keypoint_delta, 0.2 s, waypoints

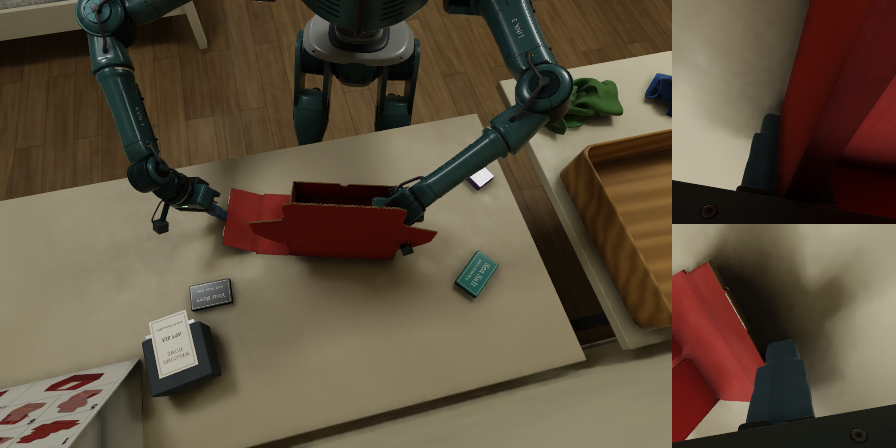R -259 860 376, 46 89 -3, -86 46 23, 0. L 149 874 390, 2 94 35, -100 0 7, 9. Base. Camera 896, 1 92 38, 100 -1 0

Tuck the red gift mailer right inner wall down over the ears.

R542448495487509503451516505 L501518496506493517497493518 B500500500
